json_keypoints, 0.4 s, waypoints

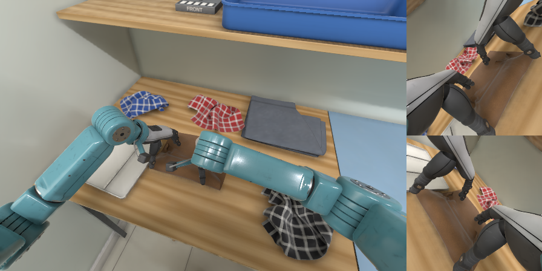R 464 60 838, -3 1 -100, 99 16 -3, 96, tips 15 -12 123, 21 106 124, 4 106 125. L 486 186 838, -4 0 -100, -88 47 3, 96, tips 15 12 123, 21 -105 125, 4 -106 125. Base. Head 9 49. Camera 160 12 1323, 65 10 -75, 15 -99 0
{"right": {"points": [467.9, 58.7, 957.7, 406.5, 50.9, 839.6, 521.0, 68.9, 835.9], "thumb": [14.9, -12.2, 123.0], "index": [21.5, 105.6, 124.3], "middle": [4.2, 106.5, 125.4]}, "left": {"points": [490.1, 185.9, 958.1, 434.5, 213.3, 840.1, 536.9, 159.0, 836.2], "thumb": [14.9, 12.2, 122.9], "index": [21.4, -104.8, 124.5], "middle": [3.6, -106.0, 125.5]}, "base": [0.0, 0.0, 0.000], "head": [0.151, 0.851]}

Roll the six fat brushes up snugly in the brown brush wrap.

{"right": {"points": [467.6, 60.9, 944.7, 406.2, 53.1, 826.7, 520.8, 71.1, 822.9], "thumb": [15.0, -12.7, 122.6], "index": [21.4, 105.5, 124.6], "middle": [4.3, 105.8, 125.3]}, "left": {"points": [489.1, 186.9, 945.8, 433.5, 214.2, 827.8, 535.9, 159.9, 823.9], "thumb": [14.9, 11.7, 122.8], "index": [21.4, -106.2, 124.4], "middle": [3.6, -105.8, 125.4]}, "base": [-0.1, 0.0, 0.000]}
